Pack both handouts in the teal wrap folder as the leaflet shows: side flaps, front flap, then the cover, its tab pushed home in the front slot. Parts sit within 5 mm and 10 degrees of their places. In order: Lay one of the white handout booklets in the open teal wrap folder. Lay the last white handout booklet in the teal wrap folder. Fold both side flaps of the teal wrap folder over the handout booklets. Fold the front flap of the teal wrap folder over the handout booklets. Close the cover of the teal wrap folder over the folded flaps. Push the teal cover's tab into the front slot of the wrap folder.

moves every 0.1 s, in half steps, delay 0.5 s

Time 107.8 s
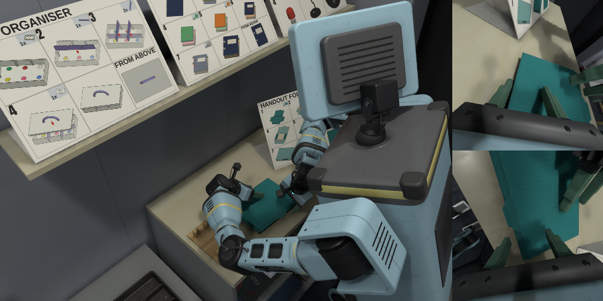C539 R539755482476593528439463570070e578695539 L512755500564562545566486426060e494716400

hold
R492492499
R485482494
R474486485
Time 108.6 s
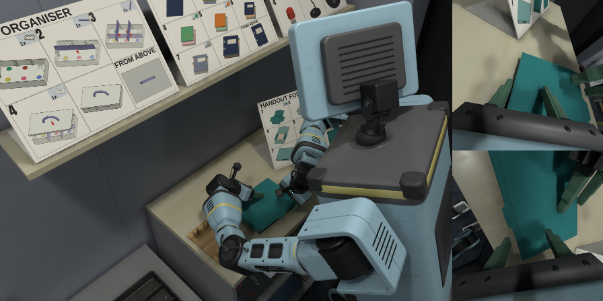C539 R538753482475593528439463570070e578694539 L512756500564562545566486426060e494716400

R491506495
R498506500
hold
hold
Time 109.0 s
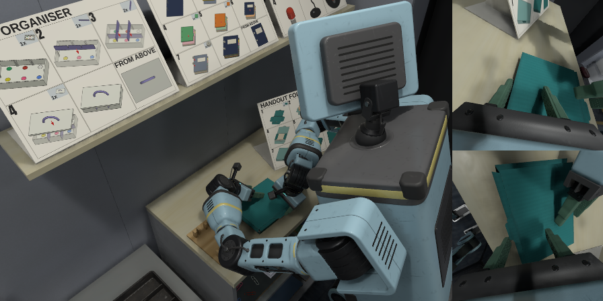C539 R531752477476593528439463570070e572694534 L512756500564562545566486426060e494716400

hold
hold
R500502502
R500506502
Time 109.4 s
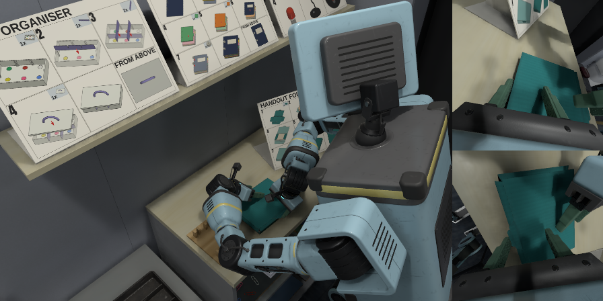C539 R530753476476593528439463570070e569695532 L512756500564562545566486426060e494716400

R498510502
R498510502
R496508502
R497508504
R495506505
R495504505504502503500
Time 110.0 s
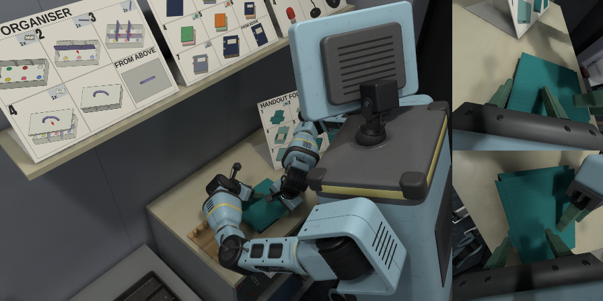C539 R530753476476593528439463570070e569695532 L512756500564562545566487426060e494716400

R495500505507502507500
R495496505514500512500e487494490
R495494505518500516500
R496492502520500520500
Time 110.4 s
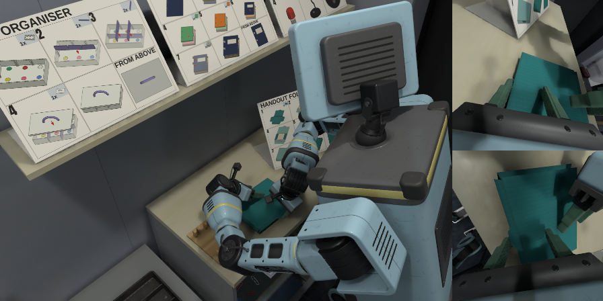C539 R529754476476593528439463570070e570696532 L512756500564562545566487426060e494716400

R498490502523500521500
R498490502523500521500e466492470
R498492502522502519500e460480469
R496494502518500514500e466480472
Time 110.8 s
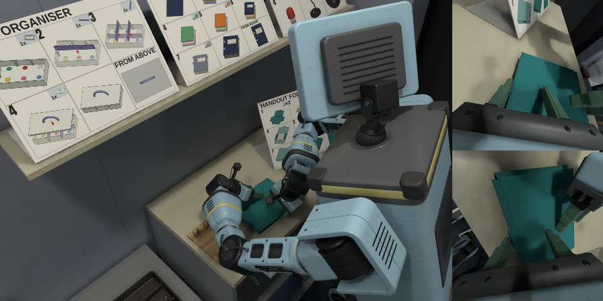C539 R529754477472590533441456568071e568696531 L512756500564562545566487426060e494716400

R496496502509500507500e478482483
R502502500496502497500e490478499
R507508495484500486500e504482516
R517510504480500482500e522488534
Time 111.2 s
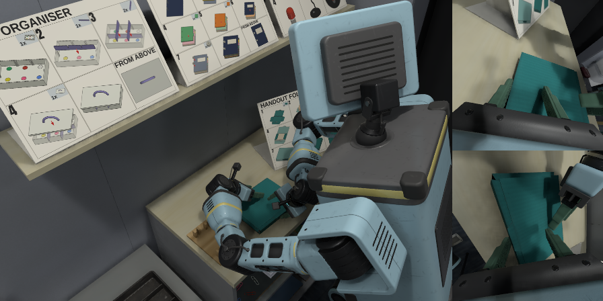C539 R529753476459579546449438560071e563695526 L512756500564562546566487426060e494716400

R524510517480500482500
R525508525482500484500
R525508525482500484500
R525508523482500484500
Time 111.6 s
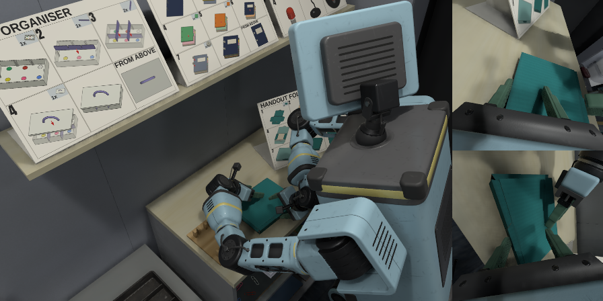C539 R529752476456574551452433556071e558691522 L512756500564562546566487426060e494716400

R525506523482500484500
R516504514
R505502505496500497500
hold
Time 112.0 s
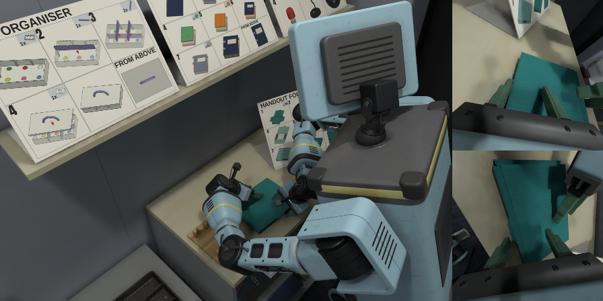C539 R534754479466586539444448565070e565689531 L512756500564562546566487426060e494716400

hold
R497500504
R493500509
R491498511
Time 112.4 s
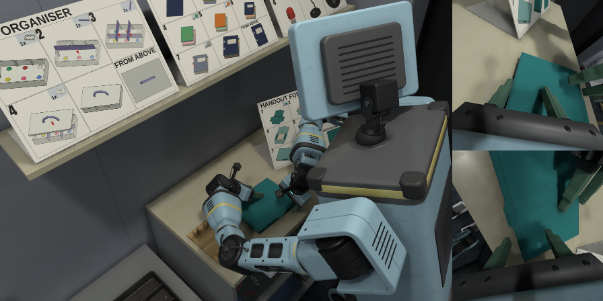C539 R539755483475593529440462570070e574687539 L512756500563562546566487426060e494716400

R493498511 L502516496
R495500511 L502510496
R495502507 L502504496
R496500502 L503504494
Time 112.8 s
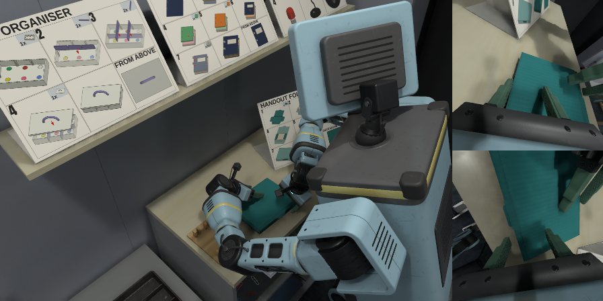C539 R539755483476593528439463570070e574687539 L512756500564562546566487426060e494716400

L503506494
L502512496
L502518496
hold
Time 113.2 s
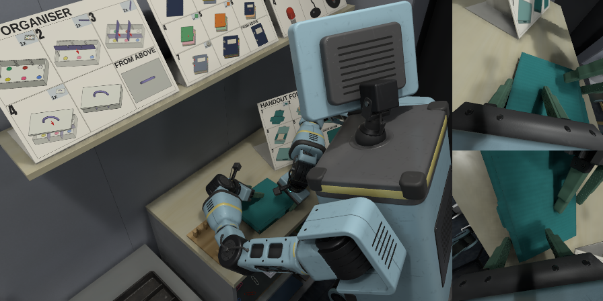C539 R537755486476593528440463570070e575686540 L512756500563563546566487426060e494716400

R498500498
R501496488
R503494477
R504496481
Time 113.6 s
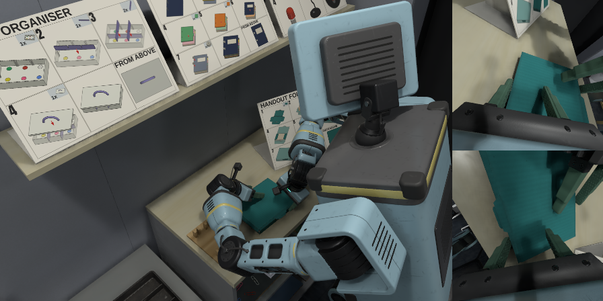C539 R537755486476593528439463570071e576685540 L512755499563563546566487426060e494716399

hold
hold
hold
R485500480e476498481
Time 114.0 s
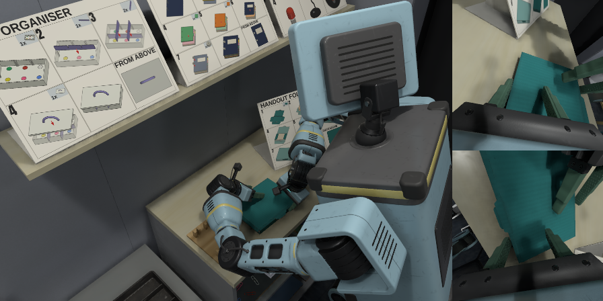C539 R537755485476593528440463571070e575686540 L512755499563563546566487426060e494716399

R471500461
R465500460
R468502470
R478500483
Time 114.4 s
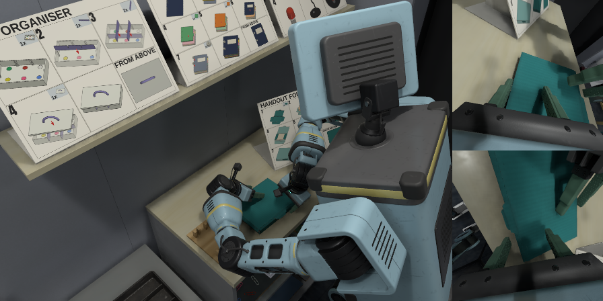C539 R538754482476593528440463570070e573686538 L512755499563562546566487426060e494717399

hold
hold
hold
hold
